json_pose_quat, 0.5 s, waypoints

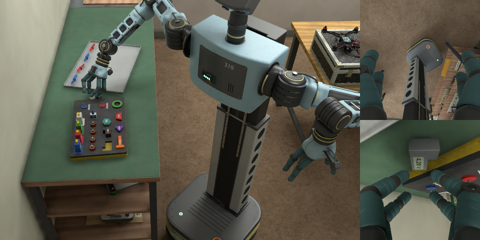R 258 -587 903, 64 7 -77, -11 99 0, 28, tips 18 -22 131, 19 22 131, -19 22 131, -19 -22 131. L 234 421 1174, 0 0 -100, 80 -60 0, 112, tips 19 66 131, 19 -66 131, -19 -66 131, -19 66 131. Base. Camera 1034 576 2046, -56 -45 -70, -65 76 3
{"right": {"position": [0.258, -0.587, 0.903], "rotation": [0.340, -0.050, 0.939, 0.020], "gripper": 0.028, "thumb": [0.018, -0.022, 0.131], "index": [0.019, 0.022, 0.131], "middle": [-0.019, 0.022, 0.131], "ring": [-0.019, -0.022, 0.131]}, "left": {"position": [0.234, 0.421, 1.174], "rotation": [0.001, -0.896, -0.445, 0.001], "gripper": 0.112, "thumb": [0.019, 0.066, 0.131], "index": [0.019, -0.066, 0.131], "middle": [-0.019, -0.066, 0.131], "ring": [-0.019, 0.066, 0.131]}, "base": [0.000, 0.000, 0.000]}

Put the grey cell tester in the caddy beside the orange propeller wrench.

{"right": {"position": [0.259, -0.587, 0.885]}}
